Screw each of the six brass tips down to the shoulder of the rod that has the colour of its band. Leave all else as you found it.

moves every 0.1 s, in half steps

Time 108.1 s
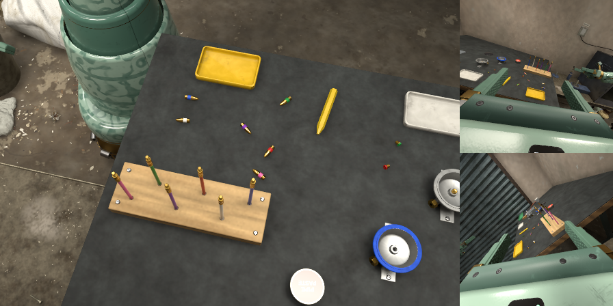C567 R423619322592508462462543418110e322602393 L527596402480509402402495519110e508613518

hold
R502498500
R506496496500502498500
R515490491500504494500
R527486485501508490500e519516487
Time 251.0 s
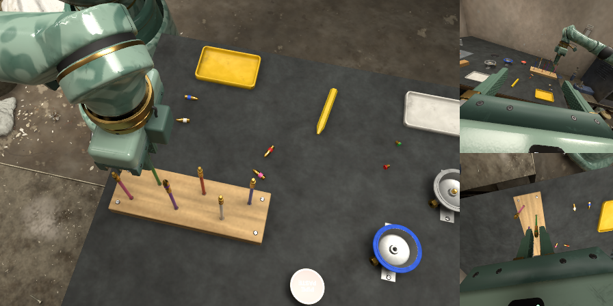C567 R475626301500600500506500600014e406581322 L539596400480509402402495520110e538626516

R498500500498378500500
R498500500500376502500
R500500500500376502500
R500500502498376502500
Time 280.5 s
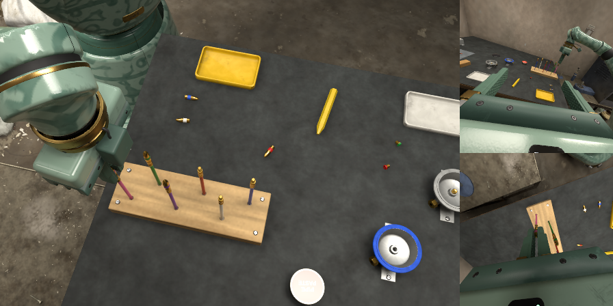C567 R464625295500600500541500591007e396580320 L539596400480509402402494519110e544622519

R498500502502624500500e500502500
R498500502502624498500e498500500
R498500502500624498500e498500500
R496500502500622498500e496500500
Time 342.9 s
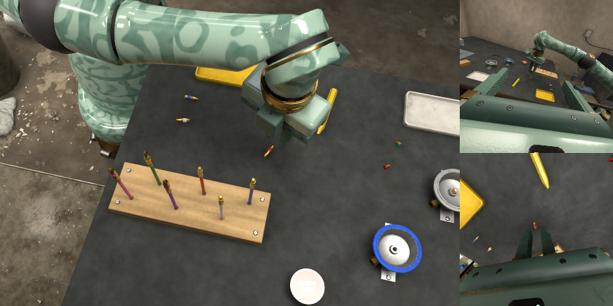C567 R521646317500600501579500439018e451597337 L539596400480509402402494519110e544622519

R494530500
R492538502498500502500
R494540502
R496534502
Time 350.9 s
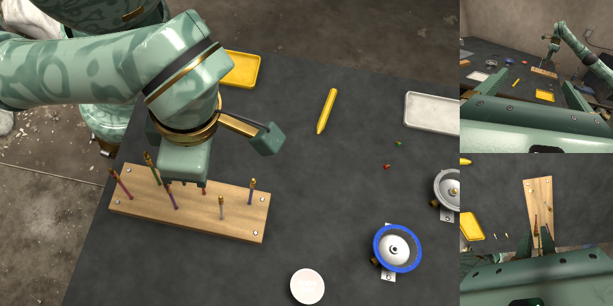C567 R492625296500600500497500400018e429597321 L539596400480509402402494519110e543622520

R500498502500440500500
R500498502500468500500
hold
hold
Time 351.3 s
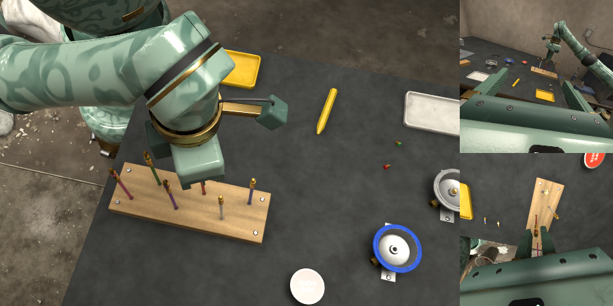C567 R492625296500600501525501403018e430598321 L539596400480509402402494519110e543622520

R500498502498550500493
R500498502498600500500
R498498502500624500496
R498498500502624500500
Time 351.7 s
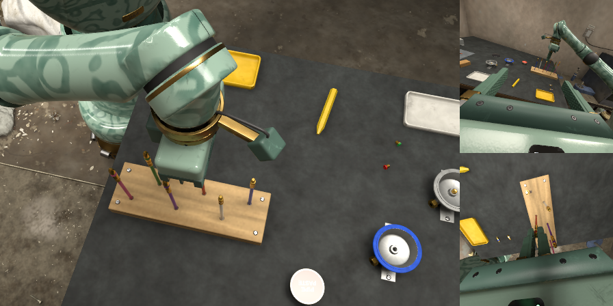C567 R492625297500600500469500405007e428594321 L539596400480509402402494519110e543622520

R498498500502622500497
R498498500500624500500
R498498500500626500500e489468511
R498498500500624500500
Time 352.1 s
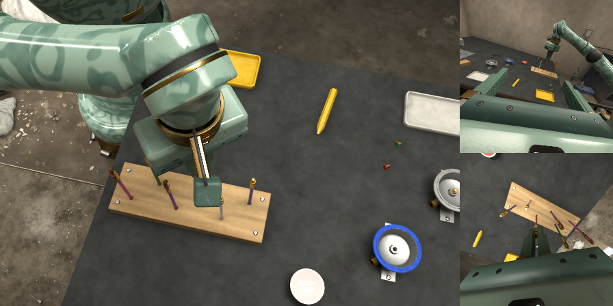C567 R492625297500600500411500455007e427588323 L539596400480509402402494519110e543622520

R498500500500622500500
R498500500500624500500e498490502
R498500500500622500500e498502498
R498500500502624500500e500504498
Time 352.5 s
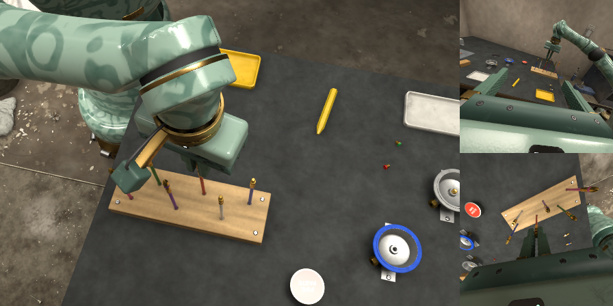C567 R492625297500600500414500551007e427585324 L539596400480509402402494519110e544622519

R498500500502622498500e498500498
R498500500500624498500e498502498 Le500498500
R498500500500624500500e500502500
R498500500500624500500e500498502
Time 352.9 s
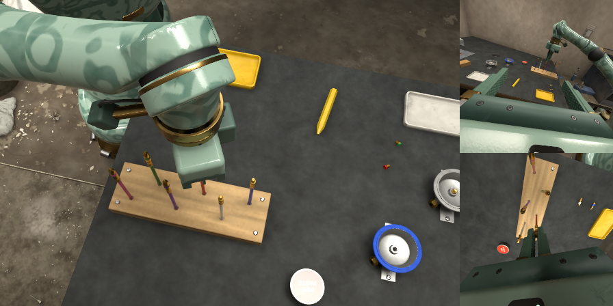C567 R492625297500600500486500599007e427586324 L539596400480509402402494519110e544622519

R498500500500622498500e498498498
R498500500502624498500e498502496
R498500500502624498500e500502496
R498500500500622500500e498500498
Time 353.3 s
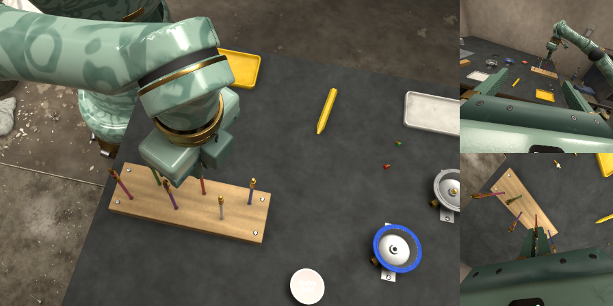C567 R492625297500600500569499573007e426585324 L539596400480509402402494519110e544622519

R498500500500622500500e498500500
R498500500500624498500e500500498
R498500500500622498500e498496498
R498500500502624498500
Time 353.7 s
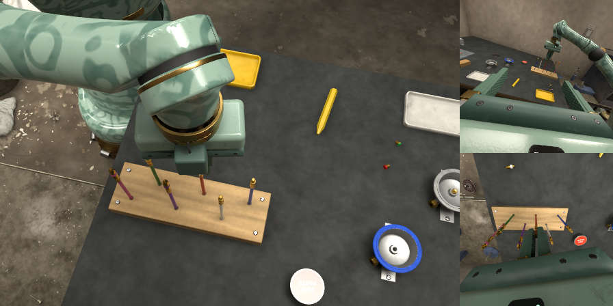C567 R492625297500600500600500492007e426585324 L539596400480509402402494519110e544622519

R498500500500624498500
R498500500500614500500
R498500500500574500500
R498500500500530500500
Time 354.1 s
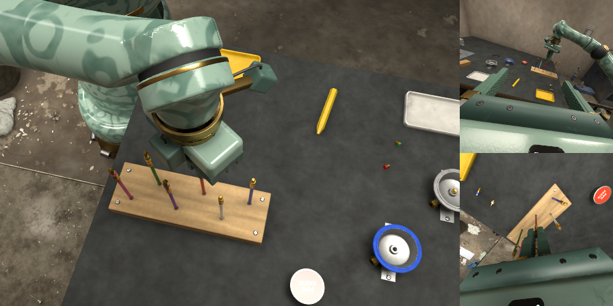C567 R492625297500600500567500426007e427581326 L539596400480509402402494519110e543622520

hold
hold
R498500500500448500507
R498500500500400500500
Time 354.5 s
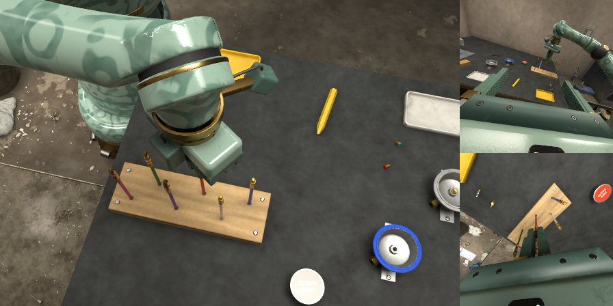C567 R492625297500600500574500433007e427582326 L539596400480509402402494519110e544622520

R498500500500378500500
R500498502498374500500
R500498502498378500500
R500498502498376502500
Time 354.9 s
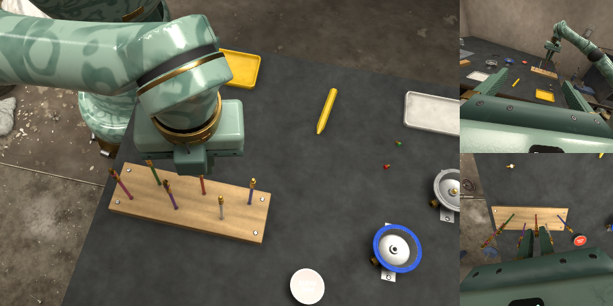C567 R492625297501600500599499515014e426588323 L539596400480509402402494519110e543622520

R500500502500376502500
R500500502500378502500
R498500500498376502500
R498500502498376500500
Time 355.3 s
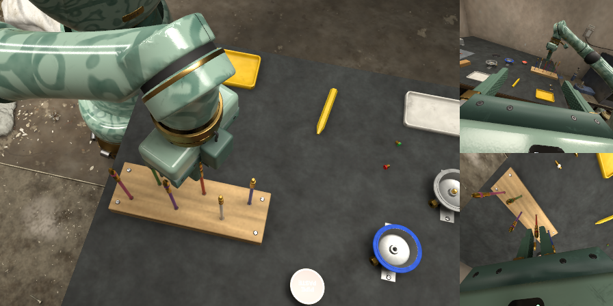C567 R492625297500600500550500587014e428593321 L539596400480509402402494519110e543622520

R500500502500376500500
R500498500500376502500e506512502
R500498500498376502500
R498498502498378500500e502500498
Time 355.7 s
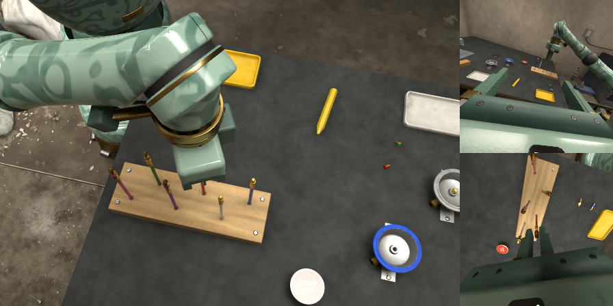C567 R492625297500600500463500593014e429597321 L539596400480509402402494519110e544622519

R498500502498376500500e498496498
R498498500498376500500e498494500
R500498500500376500500e502498502
R500500502500376502500e504500502
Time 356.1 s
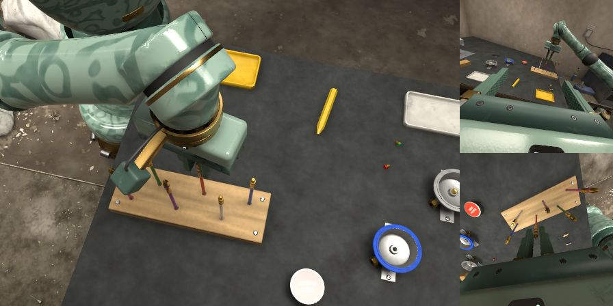C567 R492625297500600501405500530014e429596321 L539596400480509402402494519110e543622520

R500500502498376500500e500504498
R500498502498378500500e496498500
R498498500498376500500e496496500
R498498500500376500500e500500500
